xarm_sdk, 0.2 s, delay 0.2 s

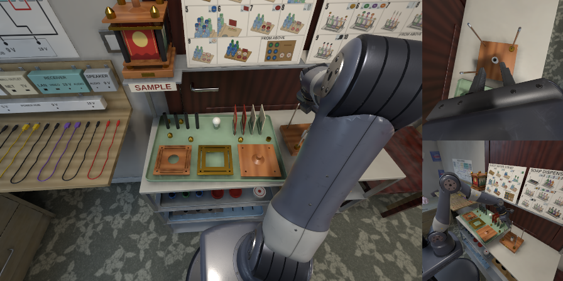R 517 -278 202, 23 -46 -86, -89 -45 0, 34. Base. Camera 16 149 692, 62 -3 -78, -6 -100 0
arm.set_servo_cartesian([517.4, -278.3, 201.5, -179.9, -30.9, -63.5])
arm.set_gripper_position(263)
base.move(0.0, 0.0, 0.0)

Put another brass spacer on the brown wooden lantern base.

arm.set_servo_cartesian([527.9, -245.3, 165.4, -180.0, -28.5, -47.0])
